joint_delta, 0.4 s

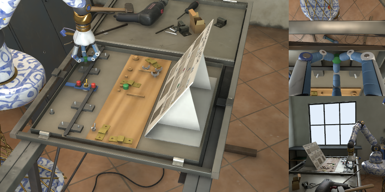R joints 8 29 54 125 -35 43 9, 348 220 917, 0 0 -100, 50 87 -1, 17, tips 0 -16 131, 14 7 131, -15 7 132. Torso joints 541. Base. Camera 1014 -1362 2024, -20 77 -61, 97 26 1

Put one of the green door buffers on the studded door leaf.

R500500500500500500500502t500499500i501501500m499501500
